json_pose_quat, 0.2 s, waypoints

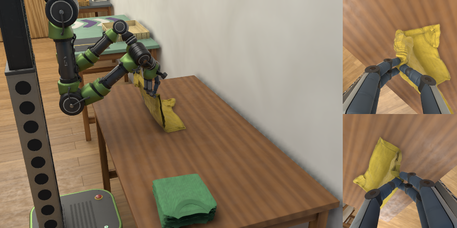R 429 -186 202, 5 14 -99, -79 -60 -12, 0, tips 0 -5 147, 12 7 148, -12 0 147. L 430 149 204, 0 0 -100, 74 -67 0, 0, tips 0 6 146, 12 -7 148, -12 -7 147. Base. Camera 13 -1770 876, 27 86 -43, 95 -31 -3
{"right": {"position": [0.429, -0.186, 0.202], "rotation": [0.072, -0.894, 0.443, 0.007], "gripper": 0.000, "thumb": [0.000, -0.005, 0.147], "index": [0.012, 0.007, 0.148], "middle": [-0.012, 0.000, 0.147]}, "left": {"position": [0.430, 0.149, 0.204], "rotation": [0.000, 0.914, 0.406, 0.001], "gripper": 0.000, "thumb": [0.000, 0.006, 0.146], "index": [0.012, -0.007, 0.148], "middle": [-0.012, -0.007, 0.147]}, "base": [0.000, 0.000, 0.000]}

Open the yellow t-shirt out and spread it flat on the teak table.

{"right": {"position": [0.442, -0.186, 0.204], "rotation": [0.072, -0.894, 0.443, 0.006], "thumb": [0.000, 0.011, 0.138], "index": [0.012, -0.009, 0.141], "middle": [-0.012, -0.011, 0.141]}, "left": {"position": [0.443, 0.149, 0.205], "rotation": [0.000, 0.914, 0.406, 0.002], "thumb": [0.000, -0.010, 0.137], "index": [0.012, 0.007, 0.141], "middle": [-0.012, 0.006, 0.141]}, "base": [-0.010, 0.000, 0.000]}
